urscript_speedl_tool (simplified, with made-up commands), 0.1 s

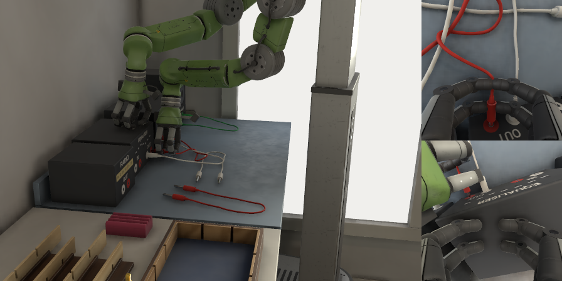R -232 439 1449, -12 99 6, -46 0 -89, 22, tips 18 -21 128, 18 17 127, -18 19 130, -18 -20 130. L -128 533 1464, -6 95 -29, -17 -30 -94, 0, tips 19 6 129, 18 -4 129, -18 -11 128, -18 11 128. Base. Camera 546, 0 31 95, 100 -1 0

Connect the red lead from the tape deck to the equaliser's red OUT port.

right: speedl(in_tool([0.003, -0.002, -0.003, 0.00, 0.00, 0.00]), a=5)
right: rq_move(206)
right: set_thumb([0.000, 0.000, 0.000])
right: set_index([0.000, 0.000, 0.000])
right: set_middle([0.000, 0.000, 0.000])
right: set_ring([0.000, 0.000, 0.000])
left: speedl(in_tool([-0.066, 0.003, -0.006, -0.01, 0.03, -0.01]), a=5)
left: rq_move(254)
left: set_thumb([0.000, 0.000, 0.000])
left: set_index([0.000, 0.000, 0.000])
left: set_middle([0.000, 0.000, 0.000])
left: set_ring([0.000, 0.000, 0.000])
set_base([0.000, 0.000, 0.00])
